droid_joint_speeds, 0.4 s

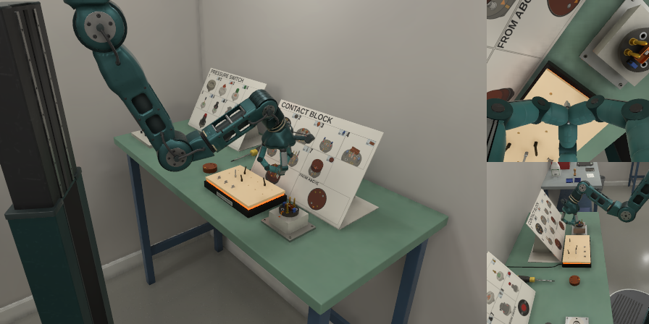R joints -10 16 104 18 -84 155, 504 112 120, 1 0 -100, -78 -63 0, 0, tips 0 -8 136, 8 4 136, -7 4 136. Torso joints 811. Base. Camera 288 -900 650, 10 90 -43, 99 -11 -1

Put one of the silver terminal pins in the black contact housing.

[0.55, 0.13, -0.22, 0.32, -0.12, -0.49, 1.00, 0.000, 0.000, 0.000, 0.000, 0.000, 0.000, 0.000, 0.000, 0.000, 0.000, 0.000, 0.000, 0.000]
